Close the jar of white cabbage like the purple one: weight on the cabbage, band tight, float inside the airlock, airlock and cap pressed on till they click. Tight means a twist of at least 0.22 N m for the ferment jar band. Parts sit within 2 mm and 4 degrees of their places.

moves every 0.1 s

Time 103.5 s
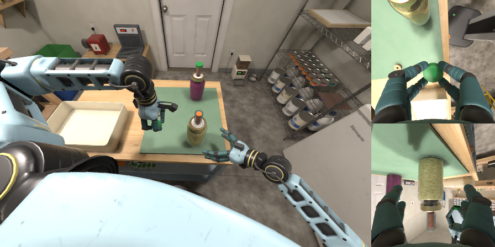C557 R531624302432545557436500423112t519434631i519566631m481566631r481434631e604598203 L472601314500600500482500402017t519516630i519483631m481482631r481519630e396545303 E521557

L548458508
L557462509500499500500
L563465510
L565468510
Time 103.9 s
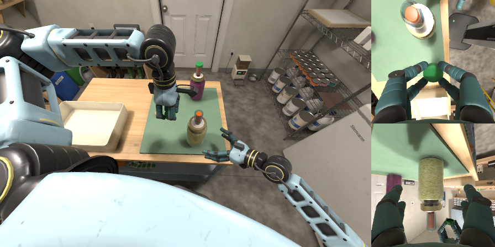C557 R531624302432545557436500424112t519434631i519566631m481566631r481434631e604598203 L485590316499600500483500401017t519516630i519483631m481482631r481519630e412537314 E521557

L562474509e562479521
L556482508
L546494507
L535507505
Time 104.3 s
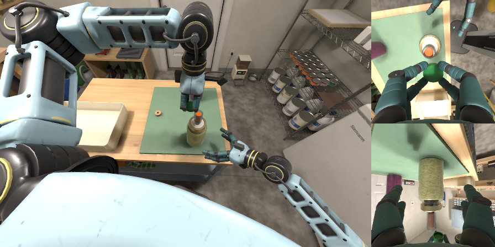C557 R531625302432545557436500424112t519434631i519566631m481566631r481434631e604598203 L505582320499600500483499401017t519516630i519483631m481482631r481519630e429531320 E521557

L523517504t499494498i501511496m501513495r501487495
L513522502
L506520501
L502513500i501511496m501513495r501488496
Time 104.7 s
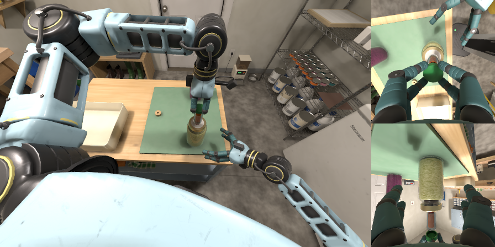C557 R531625302432545557436500423112t519434631i519566631m481566631r481434631e604598203 L512588321499600500483500401017t519516630i519483631m481482631r481518630e435533322 E521557

hold
L499502499
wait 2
L499500499
hold
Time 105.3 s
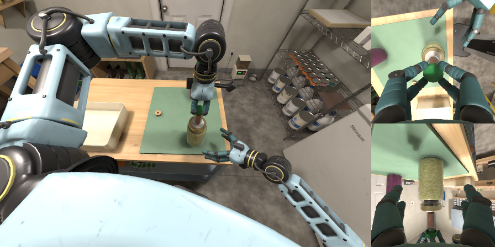C557 R531625302432545557436500423112t519434631i519566631m481566631r481434631e604598203 L512589321500600500483500401017t519516630i519483631m481482631r481518630e435534322 E521557

hold
L499501499
L499503499
L498505499
L499506499
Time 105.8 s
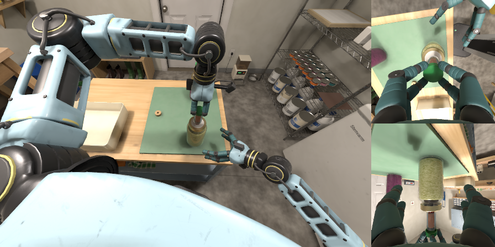C557 R531625302432545557436500423112t519434631i519566631m481566631r481434631e604598203 L512590321500600500483500401017t519516630i519483631m481482631r481518630e435535322 E521557

L499507499
L499507499
L499507499
L499505499
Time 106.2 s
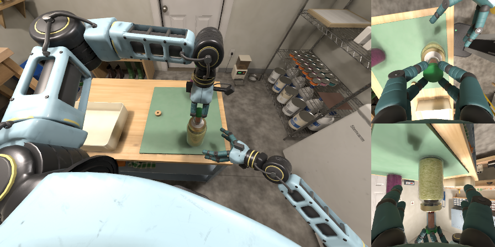C557 R531625302432545557436500423112t519434631i519566631m481566631r481434631e604598203 L512592321500600500483500401017t519516630i519483631m481482631r481518630e435536322 E521557

hold
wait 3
Lt499487496i501521491m501523490r501478491
L499501499t499479491i501532482m501535480r501466481
L499503499t499476488i501535478m501538476r501463477
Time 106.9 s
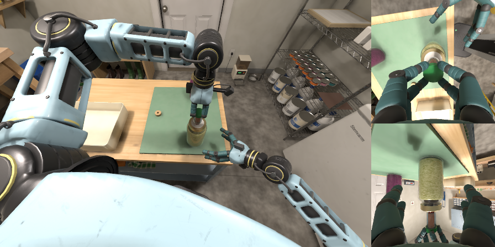C557 R531625302432545557436500423112t519434631i519566631m481566631r481434631e604598203 L512593321500600500483500401014t520515630i519485630m481484631r481517630e435536322 E521557

L499505499t499478490i501533480m501536478r501465479
L499506499t498481491i501531482m501533481r501468482
L499507499t498482492i501529483m501531482r501470483
L499509499t498483492i501528484m501530483r501471484
